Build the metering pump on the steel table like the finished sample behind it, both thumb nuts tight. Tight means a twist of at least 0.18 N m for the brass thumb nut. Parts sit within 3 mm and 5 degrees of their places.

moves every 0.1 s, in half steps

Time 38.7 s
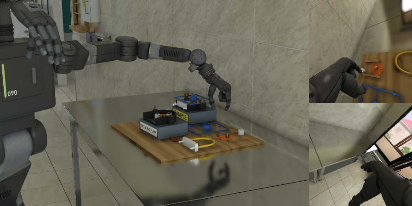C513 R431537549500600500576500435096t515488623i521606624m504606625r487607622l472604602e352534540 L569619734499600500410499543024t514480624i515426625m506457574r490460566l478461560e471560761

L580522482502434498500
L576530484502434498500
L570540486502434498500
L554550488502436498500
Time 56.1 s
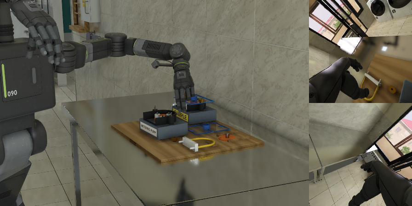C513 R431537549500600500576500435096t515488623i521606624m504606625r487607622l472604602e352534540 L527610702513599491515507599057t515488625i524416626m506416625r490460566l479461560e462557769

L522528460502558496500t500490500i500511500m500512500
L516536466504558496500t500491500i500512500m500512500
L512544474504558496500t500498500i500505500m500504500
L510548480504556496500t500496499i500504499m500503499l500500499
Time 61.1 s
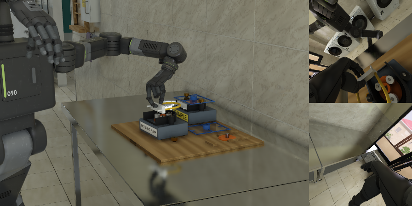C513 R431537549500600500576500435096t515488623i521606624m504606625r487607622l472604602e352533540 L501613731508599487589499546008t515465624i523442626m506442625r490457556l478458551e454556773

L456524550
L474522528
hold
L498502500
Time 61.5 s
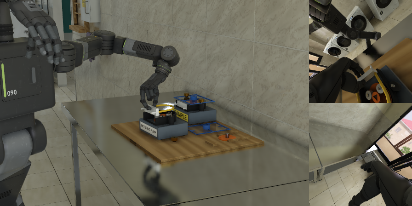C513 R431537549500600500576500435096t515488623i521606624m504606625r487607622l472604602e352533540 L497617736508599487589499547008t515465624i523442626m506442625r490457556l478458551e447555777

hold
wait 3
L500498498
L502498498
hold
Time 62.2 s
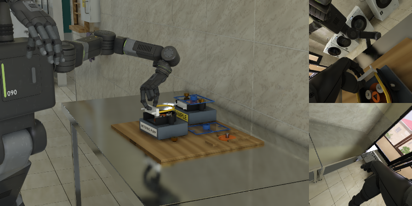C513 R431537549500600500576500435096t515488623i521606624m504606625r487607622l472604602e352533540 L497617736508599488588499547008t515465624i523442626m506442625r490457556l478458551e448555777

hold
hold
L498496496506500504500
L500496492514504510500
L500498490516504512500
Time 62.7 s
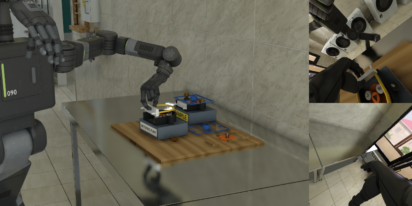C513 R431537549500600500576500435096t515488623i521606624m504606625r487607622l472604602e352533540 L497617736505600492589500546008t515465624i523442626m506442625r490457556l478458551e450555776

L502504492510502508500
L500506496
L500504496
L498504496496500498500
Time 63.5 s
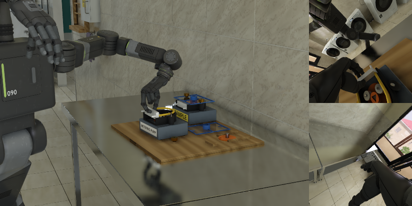C513 R431537549500600500576500435096t515488623i521606624m504606625r487607622l472604602e352533540 L497620735504599489589501545008t515465624i523442626m506442625r490457556l478458551e451555775

L498510500
L498508500
L498510500
L498508498
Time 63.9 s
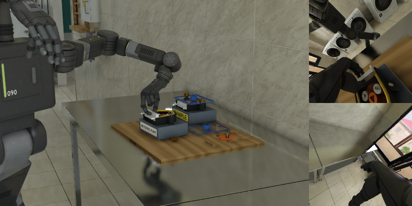C513 R431537549500600500576500435096t515488623i521606624m504606625r487607622l472604602e352533540 L496623736505599488589501545008t515465624i523442626m506442625r490457556l478458551e450555776

L500508498
L500508498
L500510498
L498510498
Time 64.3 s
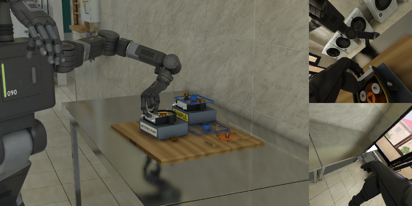C513 R431537549500600500576500435096t515488623i521606624m504606625r487607622l472604602e352533540 L497625736505599488589501545008t515465624i523442626m506442625r490457556l478458551e451555775

L498510498
L498506498
hold
hold
Lt501487496i499507497m500505498
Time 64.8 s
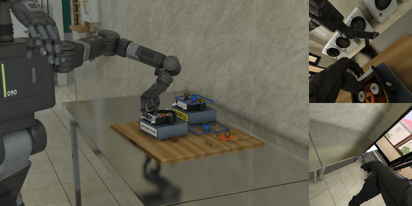C513 R431537549500600500576500435096t515488623i521606624m504606625r487607622l472604602e352533540 L496626736505599488589501545008t515465624i523442626m506442625r490457556l478458551e451555775

L500496498t500496499i500503499m500502499
Lt500501500i500499500m500499500
L500494498t500501500i500499500m500499500
L498488498t500501500i500498500m500498500
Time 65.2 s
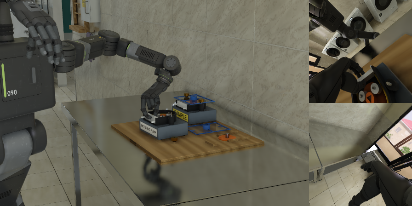C513 R431537549500600500576500435096t515488623i521606624m504606625r487607622l472604602e352533540 L497626736505599488589501545011t515467624i524441626m506441625r490457556l478458551e451555775

L500482498t500502500i500497500m500498500
L502470498t500505500i500493500m500494500r500501501l500501501
L510460496500498500500t500506500i500493500m500493500r500501502
L528456490500484500500t500504500r500502506l501502505
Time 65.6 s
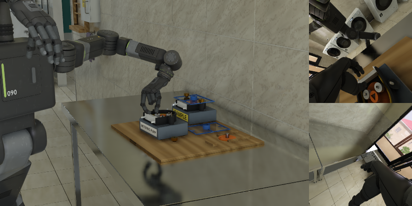C513 R431537549500600500576500435096t515488623i521606624m504606625r487607622l472604602e352533540 L498620735505599488589501546023t515473624i524434626m506434625r490458557l478459552e451555775

L550460484502470502500r500501504l500501503
L574468480502454504500r500502506l501501506
L590476476502444504500r500501505
L602484472502438504500l501501504
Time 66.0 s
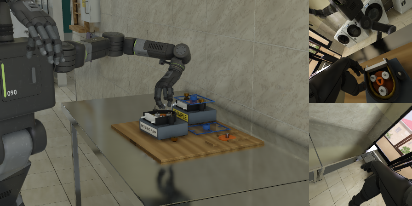C513 R431537549500600500576500435096t515488623i521606624m504606625r487607622l472604602e352533540 L514614732506599491569503572025t515473624i524433626m506433625r490460565l479461558e457556772

L606488472502436504500
L608492472502436504500r500500501
L608496470502434504500
L610500470502434504500
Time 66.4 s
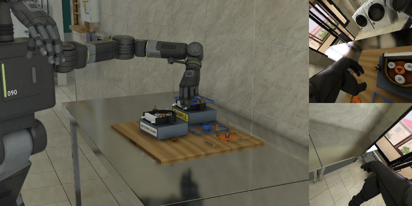C513 R431537549500600500576500435096t515488623i521606624m504606625r487607622l472604602e352533540 L533613727505600494536504593026t515474624i524433626m506433625r490460566l479461559e468559764

L610506472502434502500
L608514472502434502500
L606522474504434502500
L600538474504434504500
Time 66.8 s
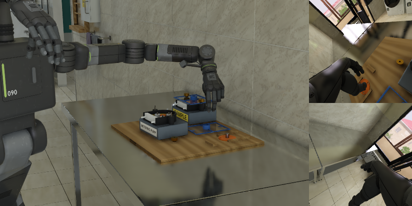C513 R431537549500600500576500435096t515488623i521606624m504606625r487607622l472604602e352533540 L557617721503600498485503599026t515474624i524433626m506433625r490460566l479461560e479562753

L592552476502436504500
L572566482502440502500
L552574488504444502500
L528570496504456500500
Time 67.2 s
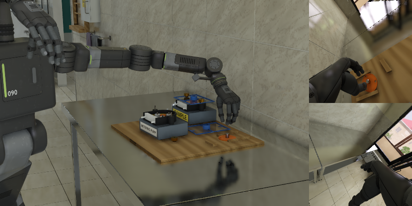C513 R432537548500600500576500435096t515488623i521606624m504606625r487607622l472604602e352533540 L571630718499600499447500585026t515474624i524433626m506433625r490460566l479461560e485567743

L514560498502466500500
L502534502
L498512500
L498498500502498498500
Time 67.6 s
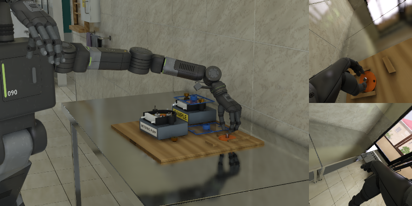C513 R431537549500600500576500435096t515488623i521606624m504606625r487607622l472604602e352533540 L572637718500600500438500579026t515474624i524433626m506433625r490460566l479461560e485570742

hold
hold
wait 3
L496496500
hold
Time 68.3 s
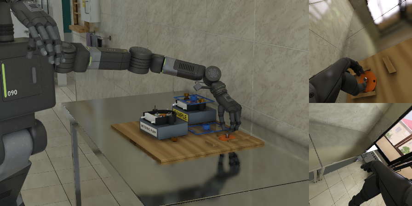C513 R431537549500600500576500435096t515488623i521606624m504606625r487607622l472604602e352533540 L572637718500600500438500578026t515474624i524433626m506433625r490460566l479461560e485570743

L496496500
hold
hold
L494506500t500495500i500506500m501505500e504498498
L494514502e506500496
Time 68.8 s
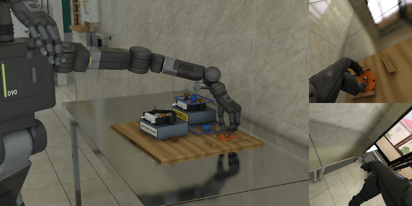C513 R431537549500600500576500435096t515488623i521606624m504606625r487607622l472604602e352533540 L572638718500600501438499578021t515471625i524436626m506435625r490460566l479461560e485569743

L494518502498502500500t500495500i500506500m500505500
L496518500t500495500i500506500m500505500
L496514500500500500500t500495500i500506500m500505500
L498508498t500495500i500506500m500505500
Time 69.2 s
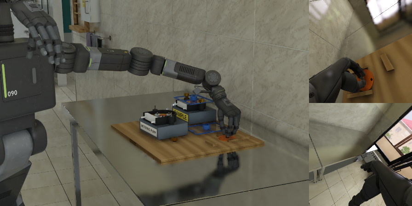C513 R432537549500600500576500435096t515488623i521606624m504606625r487607622l472604602e352534540 L572641718500600500438500578009t515466625i524442626m507441626r490460566l479461560e485571742

L498502500t500499500i500502500m500501500
L496502500t501495498i499503498m500502498
Lt501489496i498505497m499504497r500500497l500500498
Lt501486495i498507497m499506497l501500497
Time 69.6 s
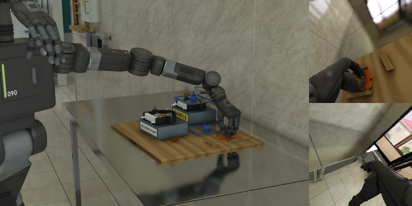C513 R431537549500600500576500435096t515488623i521606624m504606625r487607622l472604602e352534540 L572642718500600500438500578007t515465624i524444625m506442625r490460564l479461558e486571741

L498498500t501488496r500500497
Lr500500497l501499497
Lr500500497
L498482500r500500497l500500498
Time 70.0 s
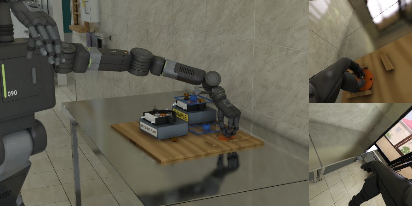C513 R431537549500600500576500435096t515488623i521606624m504606625r487607622l472604602e352534540 L572642718500600500438500578006t515464624i524444625m506442625r490460561l479460555e486571741

L496456500500502500500r500500497l500500498
L492426502500508500500
L480404506500516500500r500499498l500499498
L464398512500524500500
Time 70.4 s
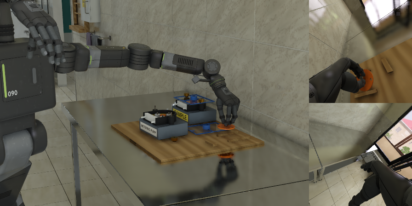C513 R432537549500600500576500435096t515488623i521606624m504606625r487607622l472604602e352534540 L570627719500600500444500583006t515464624i524444625m506442625r491459558l479460553e484566746

L446404520500528500500
L428422526500528500500r499499499l500499499
L414438532500528500500
L404456536498528500500
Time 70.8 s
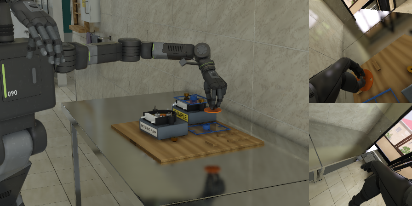C513 R431537549500600500576500435096t515488623i521606624m504606625r487607622l472604602e352534540 L555613725501600501461500592006t515464624i524444625m506442625r490459557l478459552e475561758

L398472538498528502500r500499499l500499499
L396486538500528502500
L394494538500528502500e430492554
L394500538500528502500
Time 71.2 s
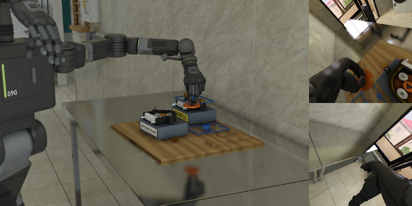C513 R431537549500600500576500435096t515488623i521606624m504606625r487607622l472604602e352534540 L535610733500600501480499598006t515464624i524444625m506442625r490458556l478458551e460557770

L396506538498528502500
L396512538498528502500
L400520538500528502500
L414528532500524502500
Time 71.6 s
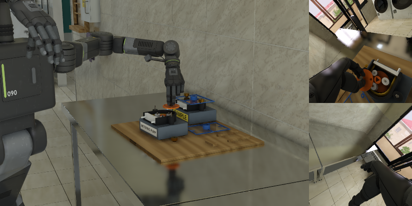C513 R431537549500600500576500435096t515488623i521606624m504606625r487607622l472604602e352534540 L514614741500600501499499600006t515464624i524444625m506442625r490458556l478458551e445556778

L440536520500520502500
L468532510500512500500
L488518502
hold
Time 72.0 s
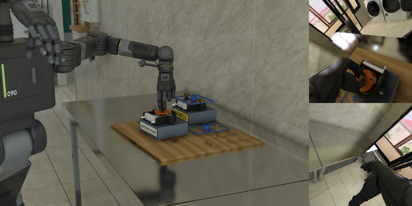C513 R431537549500600500576500435096t515488623i521606624m504606625r487607622l472604602e352534540 L508619743500600500506500600006t515464624i524444625m506442625r490458556l478458551e440556780

L500498496500500502500
hold
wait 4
L502498496
hold
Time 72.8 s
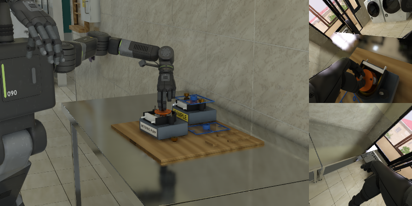C513 R431537549500600500576500435096t515488623i521606624m504606625r487607622l472604602e352534540 L508619743499600500506500600006t515464624i524444625m506442625r490458556l478458551e440556780

hold
hold
L500498498498502498500
L498500498496504496500
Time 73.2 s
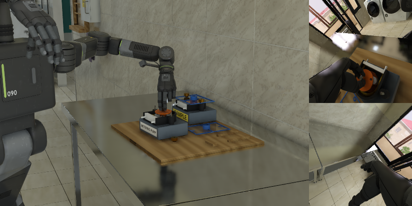C513 R431537549500600500576500435096t515488623i521606624m504606625r487607622l472604602e352534540 L509619742500600499507501600006t515464624i524444625m506442625r490458556l478458551e441556780

L498502498
L498506498498502500500
L498508498
L498508498
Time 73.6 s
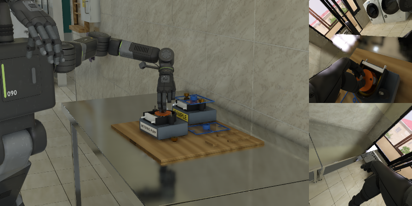C513 R431537549500600500576500435096t515488623i521606624m504606625r487607622l472604602e352534540 L508621742501600498508502600006t515464624i524444625m506442625r490458556l478458551e441556780

L500506498
L500506498t500489496m500505498r500499499
L500504498
hold
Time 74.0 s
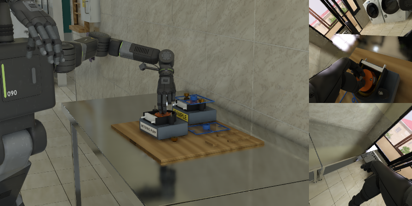C513 R431537549500600500576500435096t515488623i521606624m504606625r487607622l472604602e352534540 L509622742501600498508502600006t514464624i524444625m506442625r490457556l478458551e441557780

hold
Lt500491498i499505499m500504499
L500496498t500497499i500502499m500501499
Lt500501500i500499500m500499500
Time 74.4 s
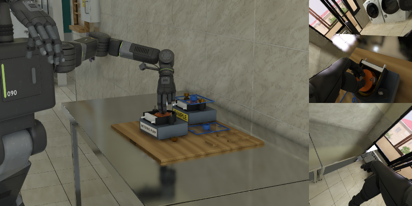C513 R431537549500600500576500435096t515488623i521606624m504606625r487607622l472604602e352534540 L509622742501600498508502600008t514465624i524444625m506441625r490457555l478458551e441557780

L498494498t500501500i500498500m500499500
L498490498t500502500i500498500m500498500
L500482498t500502500i500498500m500497500
L508472500t500506500i500493500m500494500r500501501l500501501
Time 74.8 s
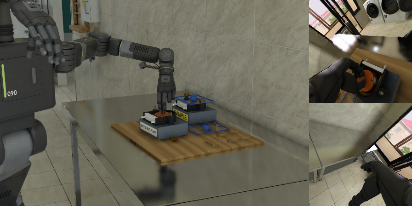C513 R431537549500600500576500435096t515488623i521606624m504606625r487607622l472604602e352534540 L509620742501600498508502600013t514468624i524441625m506438625r490457556l478458551e441556780

L520466502500498498500t501511500i500487500m500489500r500501502
L542472504500484500500t501514500i500484500m500486500r500501505l501502505
L564482506502468500500r500501504l500501503
L586490510502452500500r500501506l501501506
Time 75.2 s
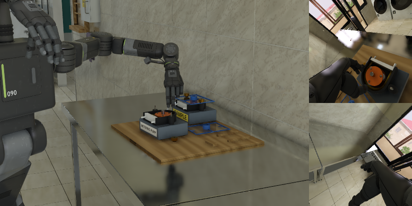C513 R431537549500600500576500435096t515488623i521606624m504606625r487607622l472604602e352534540 L516615744501600498497502600040t515480624i524425625m506425625r490459560l478460554e444556778

L598494514502444500500r500501505
L608500516500438500500r500501505l501501504
L610506516500436500500r500500502
L608524516502436500500r500500501
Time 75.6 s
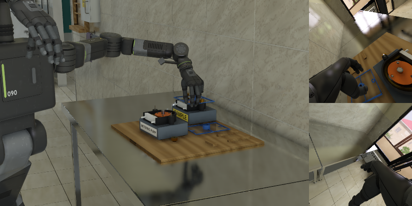C513 R431537549500600500576500435096t515488623i521606624m504606625r487607622l472604602e352534540 L537616747500600499458501591044t515483624i524424625m506423625r490460565l479461559e454557774

L598542514502436500500
L576564510502438500500
L552576508502444500500
L528576504502454498500
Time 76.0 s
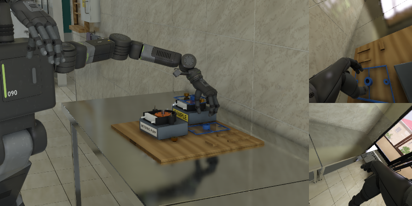C513 R431537549500600500576500435096t515488623i521606624m504606625r487607622l472604602e352534540 L554630750499600500422499562044t515483624i524424625m506423625r490460566l479461559e463559768

L510562502502466498500
L500538500502480498500
hold
hold
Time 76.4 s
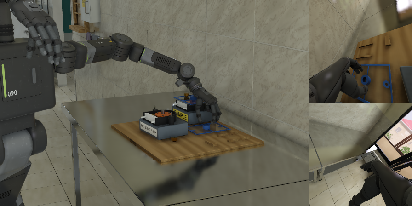C513 R431537549500600500576500435096t515488623i521606624m504606625r487607622l472604602e352534540 L555637751500600500415500552044t515483624i524424625m506423625r490460566l479461559e464559767

hold
hold
L498506498t500497500i500503500m501502500
L498514498t500495500i500505500m501504500
L498520498500500502500i500505500m500504500
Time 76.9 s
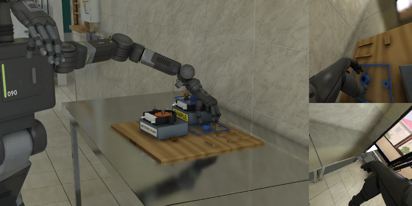C513 R431537549500600500576500435096t515488623i521606624m504606625r487607622l472604602e352534540 L555639750500600500415500552038t515479624i524427625m507426625r490460566l479461559e465559767

L498518500t500496500i500505500m500504500
L498512498t500497500i500505500m500504500
L498508498t500497500i500505500m500504500
L498504498t500497500i500505500m500504500
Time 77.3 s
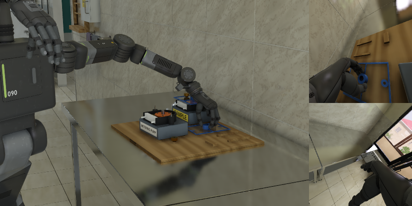C513 R431537549500600500576500435096t515488623i521606624m504606625r487607622l472604602e352534540 L555642750499600500415499552029t515476624i524433626m506431625r490460566l479461559e466560766

Lt500496500i500505500m500504500
Lt500501500i500506500m500504500
Li500501499m500504500
Lt500496499i499503499m500501500
Lt501487498i499504499m500502499r500500498l500500498
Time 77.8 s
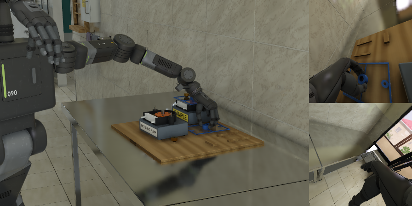C513 R431537549500600500576500435096t515488623i521606624m504606625r487607622l472604602e352534540 L555642750499600500415499552026t515476624i524436625m506435625r490460566l479461559e466560766

Lt502481496i499508498m500504498r500500497
L498484498t502481495i499509497m500506497l501500497
L498458498500504500500t502481495i498511497m499507497r500500497
L496434498500514498500t501488497i498509498m499505498r500500497l501499497
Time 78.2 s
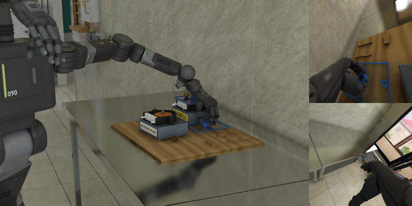C513 R432537549500600500576500435096t515488623i521606624m504606625r487607622l472604602e352534540 L555637750499600500416499554023t515474624i524435626m506435625r491460562l479461556e465559767

L492426498500530498500
L482422496500546500500t501486496m500506498r500500497l500500498
L472416492500558500500t502484496i498511497l500500498
L456416490500566500500t502482495m500507497r499499497l500500498
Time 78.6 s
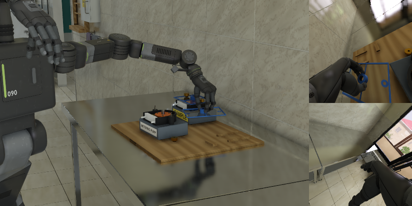C513 R431537549500600500576500435096t515488623i521606624m504606625r487607622l472604602e352534540 L551622750500600501438500578023t515474624i524435626m506435625r491460559l479460553e463558768

L436426488500570500500l500499498
L418444484500572500500e476502518
L406462482500572500500m500507498r500499499l500499499
L400478482500572502500
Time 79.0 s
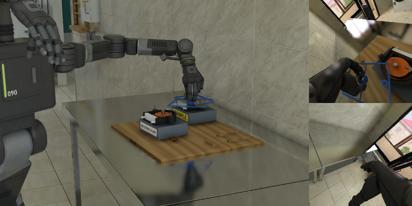C513 R431537549500600500576500435096t515488623i521606624m504606625r487607622l472604602e352534540 L535612747501600501482500598023t515474624i524435626m506435625r490459557l478459552e458558771

L398492482500570502500
L400500480500568502500r500499499l500499499
L406502480500564502500
L418506482500556502500
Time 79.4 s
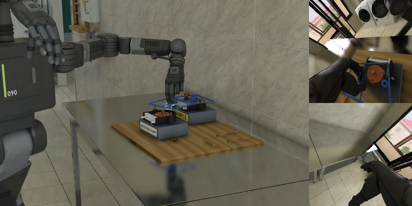C513 R431537549500600500576500435096t515488623i521606624m504606625r487607622l472604602e352534540 L516612743502600501528499596023t515474624i524435626m506435625r490458556l478458551e451557775

L434512486500544502500
L454512490500530502500
hold
L494500496500504500500
